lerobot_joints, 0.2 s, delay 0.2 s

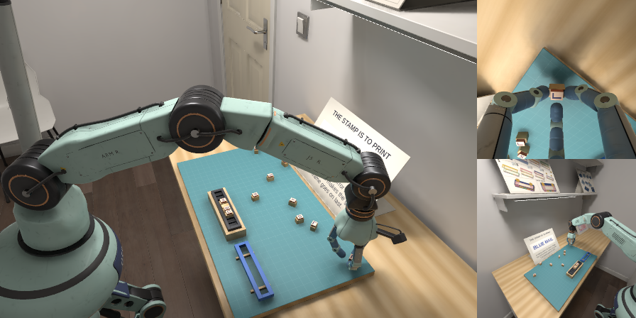R joints 25 55 54 4 63 145, 585 -282 55, 1 0 -100, -99 -14 -1, 20, tips 0 -19 146, 16 11 146, -13 8 144. Torso joints 252. Base. Camera 169 -698 755, 26 76 -60, 94 -35 -3
{"j1.pos": 24.9, "j2.pos": 55.1, "j3.pos": 53.8, "j4.pos": 4.4, "j5.pos": 62.7, "j6.pos": 145.5, "grip.pos": 14, "thumb_x.pos": 0.0, "thumb_y.pos": -19.3, "thumb_z.pos": 146.2, "index_x.pos": 16.5, "index_y.pos": 10.8, "index_z.pos": 146.3, "middle_x.pos": -13.2, "middle_y.pos": 7.8, "middle_z.pos": 144.5, "t1.pos": 251.8, "forward.pos": 0.0, "left.pos": 0.0, "turn_left.pos": 0.0}

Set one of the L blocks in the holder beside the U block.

{"j1.pos": 24.9, "j2.pos": 55.0, "j3.pos": 53.0, "j4.pos": 4.0, "j5.pos": 64.0, "j6.pos": 145.8, "grip.pos": 4, "thumb_x.pos": 0.0, "thumb_y.pos": -16.5, "thumb_z.pos": 144.8, "index_x.pos": 13.2, "index_y.pos": 6.6, "index_z.pos": 144.7, "middle_x.pos": -12.9, "middle_y.pos": 7.6, "middle_z.pos": 144.3, "t1.pos": 251.8, "forward.pos": 0.0, "left.pos": 0.0, "turn_left.pos": 0.0}
